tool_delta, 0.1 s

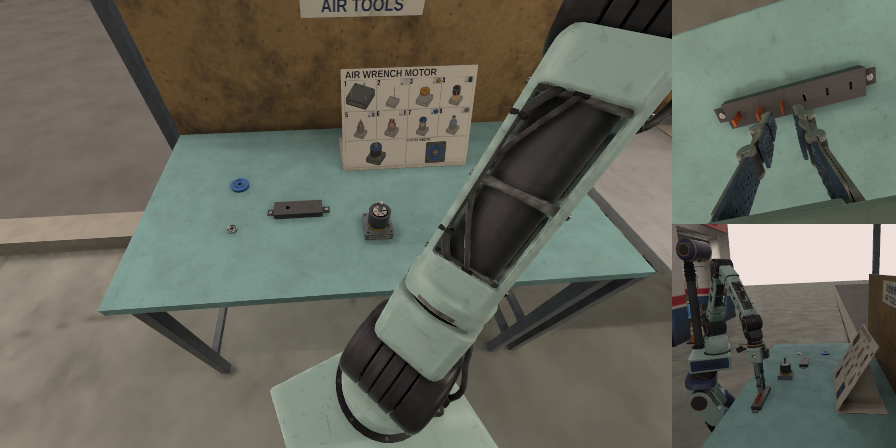R 385 556 442, -1 100 6, -100 0 -8, 24. Camera 624, 0 78 63, 100 0 0

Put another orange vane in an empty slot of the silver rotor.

R500500506500500500500
